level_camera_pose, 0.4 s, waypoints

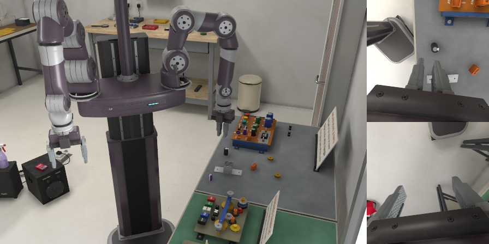R -403 693 1012, 0 100 0, 97 0 26, 94. L 168 819 1405, 1 100 0, 88 0 -48, 20. Base. Camera 938, -1 47 88, 100 1 0
R399673503500600500597500526094 L542705601501600500588500452020 B500500500

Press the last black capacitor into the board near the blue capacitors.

R400673503 L547705602500600500588500452038
